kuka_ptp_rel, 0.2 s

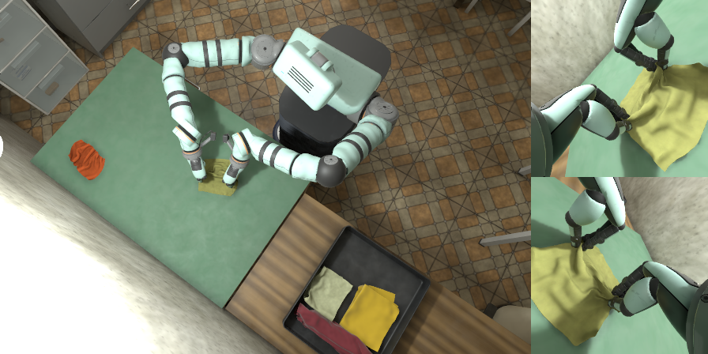R joints 103 78 -67 106 107 -62 28, 637 -176 29, 2 1 -100, 73 68 2, 0, tips 12 28 103, 17 36 103, 4 36 104. L joints 140 28 -98 92 103 -91 131, 595 -83 29, 2 0 -100, -99 -12 -2, 0, tips 13 -27 103, 18 -38 104, 4 -35 103. Torso joints 39. Base. Camera 761 195 1245, -20 -15 -97, -57 82 -1

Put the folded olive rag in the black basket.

R: PTP_REL {A1 1.61, A2 0.45, A3 0.60, A4 -0.24, A5 2.31, A6 -2.08, A7 0.26}
L: PTP_REL {A1 1.34, A2 0.35, A3 0.83, A4 -0.61, A5 2.03, A6 -1.00, A7 -0.99}
